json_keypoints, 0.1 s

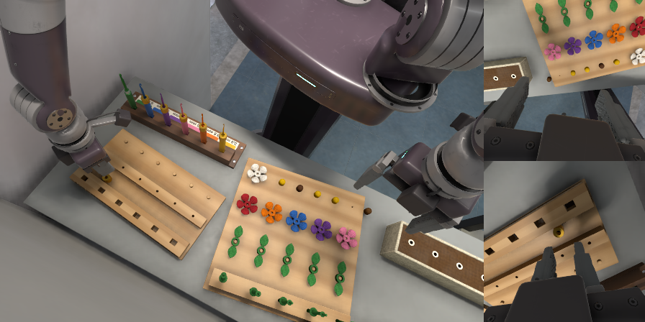R 500 -154 77, -3 0 -100, -12 -99 1, 28. L 209 313 246, 0 1 -100, 0 -100 -1, 94. Base. Camera 499 199 663, -36 -23 -91, -70 71 10
{"right": {"points": [502.8, -153.9, 196.5, 502.7, -130.7, 76.3, 497.0, -178.2, 76.7]}, "left": {"points": [208.8, 312.2, 366.2, 208.6, 255.9, 245.9, 208.5, 369.9, 246.6]}, "base": [0.0, 0.0, 0.000]}

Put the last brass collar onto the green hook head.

{"right": {"points": [506.7, -151.2, 174.2, 500.6, -127.7, 54.3, 510.2, -174.6, 54.2]}, "left": {"points": [209.2, 312.1, 366.2, 208.8, 255.8, 245.8, 208.8, 369.8, 246.5]}, "base": [0.1, 0.0, 0.000]}
